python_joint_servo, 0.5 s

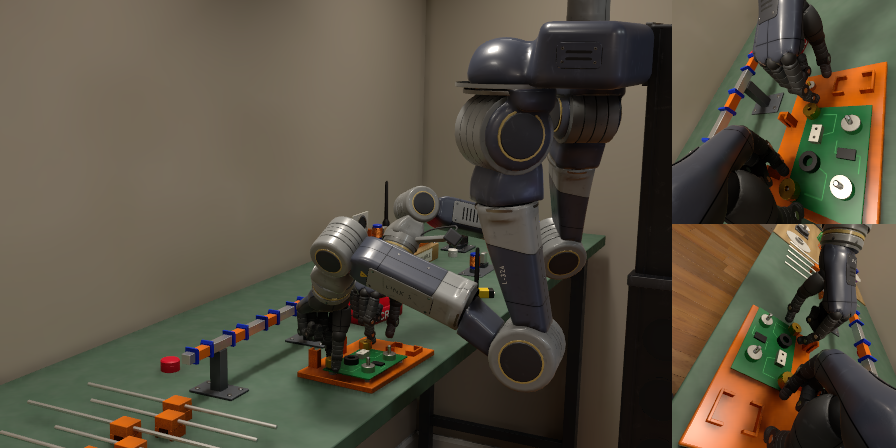R joints 53 28 -89 106 49 -73 -34, 364 -19 40, 0 0 -100, 23 97 0, 18, tips 15 23 125, 15 70 125, 6 43 74, -10 41 66, -22 39 59. L joints 44 -5 -38 114 27 -88 -52, 377 129 38, 0 0 -100, -65 76 0, 18, tips 15 -23 124, 16 -70 126, 6 -43 74, -10 -40 66, -21 -39 60. Torso joints 621. Base. Camera -312 1389 533, 47 -86 -19, -88 -48 1
right.servo_j([0.933, 0.488, -1.547, 1.844, 0.862, -1.282, -0.602])
right.gripper.move(0.018)
right.move_thumb(0.015, 0.023, 0.125)
right.move_index(0.015, 0.070, 0.125)
right.move_middle(0.006, 0.043, 0.074)
right.move_ring(-0.010, 0.041, 0.066)
right.move_little(-0.022, 0.039, 0.059)
left.servo_j([0.775, -0.090, -0.672, 1.994, 0.467, -1.535, -0.910])
left.gripper.move(0.018)
left.move_thumb(0.015, -0.023, 0.124)
left.move_index(0.016, -0.070, 0.126)
left.move_middle(0.006, -0.043, 0.074)
left.move_ring(-0.010, -0.040, 0.066)
left.move_little(-0.021, -0.039, 0.060)
torso.move(0.621)
base.move(0.000, 0.000, 0.000)

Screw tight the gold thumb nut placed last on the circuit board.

right.servo_j([0.932, 0.486, -1.548, 1.844, 0.859, -1.281, -0.600])
right.gripper.move(0.017)
right.move_thumb(0.015, 0.026, 0.125)
right.move_index(0.015, 0.068, 0.125)
left.servo_j([0.778, -0.088, -0.668, 1.991, 0.471, -1.537, -0.915])
left.move_thumb(0.015, -0.023, 0.125)
left.move_index(0.015, -0.070, 0.126)
left.move_little(-0.022, -0.039, 0.060)
